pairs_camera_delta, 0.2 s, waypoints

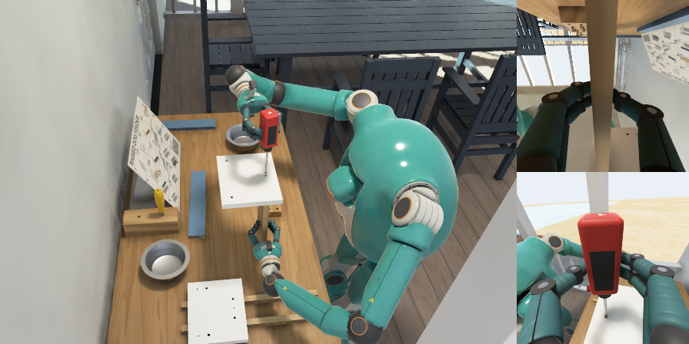R 26 -114 1227, 40 76 -52, -91 25 -32, 35, tips 0 -26 144, 12 26 146, -12 26 146. L 15 175 1482, -14 -69 71, -99 3 -16, 11, tips 0 14 145, 12 -15 146, -12 -14 146. Base. Camera 1283, 4 -73 -68

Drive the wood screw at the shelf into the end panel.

R: position x=+0 y=+5 z=+5 rotation rx=+0.4 ry=+0.0 rz=-0.1 grip=-15 thumb thumb_x=+0 thumb_y=+36 thumb_z=-19 index index_x=+0 index_y=-32 index_z=-13 middle middle_x=+0 middle_y=-32 middle_z=-13 | L: position x=+0 y=-1 z=-1 rotation rx=+0.0 ry=-0.3 rz=+0.3 grip=-11 thumb thumb_x=+0 thumb_y=-32 thumb_z=-18 index index_x=+0 index_y=+35 index_z=-22 middle middle_x=+0 middle_y=+27 middle_z=-13 | base forward=+0 left=+0 turn_left=+0.0
